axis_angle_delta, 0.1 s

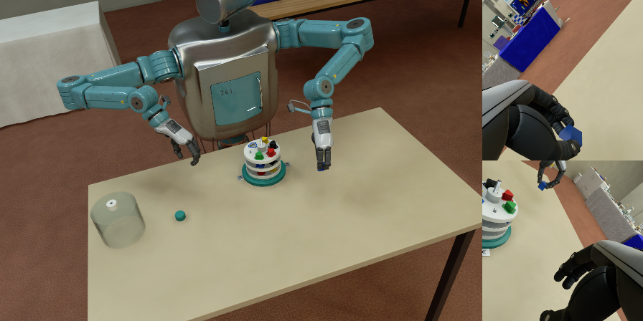R 420 -279 175, 2 1 -100, 83 55 2, 42, tips 15 18 124, 24 76 126, 6 75 126. L 601 91 136, 1 0 -100, -96 29 -1, 16, tips 15 -32 124, 24 -62 125, 6 -63 124. Base. Camera 1399 -414 941, -74 23 -64, 38 92 -10

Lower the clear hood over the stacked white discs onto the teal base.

right position: 0.8 -5.6 -0.4; rotation: -0.05 0.02 -1.00 9.5; gripper: 4.3; thumb: 0.0 0.0 0.0; middle: 0.0 0.0 0.0
left position: -4.6 -2.6 2.2; rotation: 0.05 0.12 -0.99 4.0; gripper: 0.1; thumb: 0.1 -1.3 -0.4; index: -0.1 0.7 -0.2; middle: 0.0 0.7 -0.3
base: 0.0 0.0 0.0
